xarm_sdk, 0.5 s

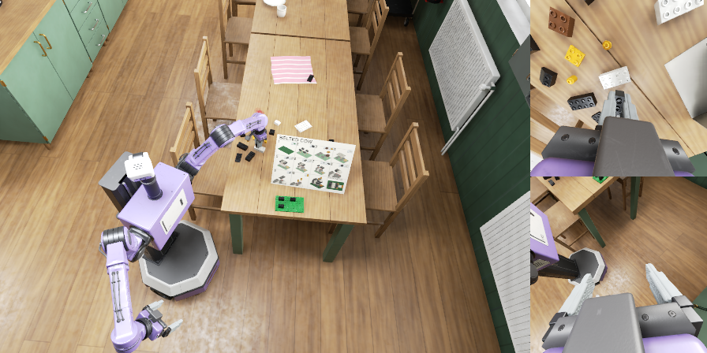R 402 -420 1082, 17 62 -77, 96 -27 0, 94. L 287 632 828, 0 1 -100, 85 -52 0, 14. Base. Camera 786 -542 2431, -19 51 -84, 91 41 4
right.set_servo_cartesian([402.1, -420.2, 1082.0, -179.9, -40.0, 74.3])
right.set_gripper_position(850)
left.set_servo_cartesian([287.2, 632.1, 827.9, -179.7, -0.6, 58.5])
left.set_gripper_position(129)
base.move(0.0, 0.0, 0.0)

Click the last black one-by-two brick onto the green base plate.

right.set_servo_cartesian([402.0, -420.3, 1082.3, -179.9, -40.0, 74.3])
left.set_servo_cartesian([345.5, 499.4, 839.4, -179.9, -0.1, 47.0])
left.set_gripper_position(3)
